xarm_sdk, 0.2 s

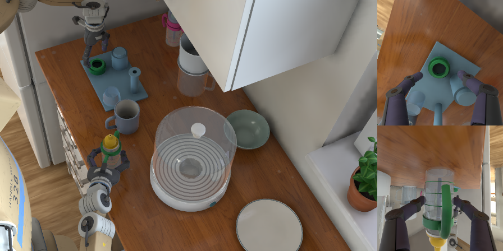R 402 118 63, 43 82 -38, -89 46 0, 52, tips 0 -37 146, 0 32 146. L 470 487 72, -1 0 -100, 79 62 -1, 72, tips 0 44 146, 0 -44 147. Base. Camera 181 -718 1537, 27 48 -83, 93 -37 9
right.set_servo_cartesian([402.4, 117.8, 62.8, 179.7, 67.7, -117.7])
right.set_gripper_position(351)
right.move_thumb(0.0, -37.0, 145.7)
right.move_index(0.0, 31.7, 146.2)
left.set_servo_cartesian([470.2, 487.1, 71.7, -179.7, -0.2, 128.3])
left.set_gripper_position(484)
left.move_thumb(0.0, 44.4, 145.9)
left.move_index(0.0, -43.9, 146.7)
base.move(0.0, 0.0, 0.0)

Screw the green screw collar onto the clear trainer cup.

right.set_servo_cartesian([402.4, 118.1, 62.3, 179.7, 67.6, -117.8])
right.set_gripper_position(251)
right.move_thumb(0.0, -18.4, 141.8)
right.move_index(0.0, 7.1, 139.7)
left.set_servo_cartesian([469.2, 484.2, 70.9, -179.6, -0.2, 128.4])
left.set_gripper_position(488)
left.move_thumb(0.0, 44.6, 145.9)
left.move_index(0.0, -44.3, 146.6)
base.move(0.1, -0.1, 0.0)
